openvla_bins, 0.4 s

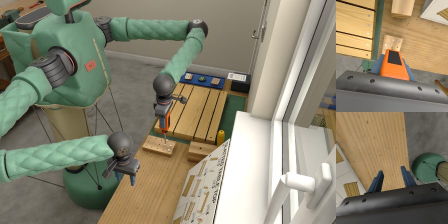R -165 269 1049, 0 77 64, -95 -19 24, 48. L -15 48 1233, 2 77 64, -32 61 -73, 42. Base. Camera 1009, 0 -77 -64

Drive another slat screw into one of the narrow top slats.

128 128 128 128 128 128 110 127 130 129 128 128 128 74 128 128 128
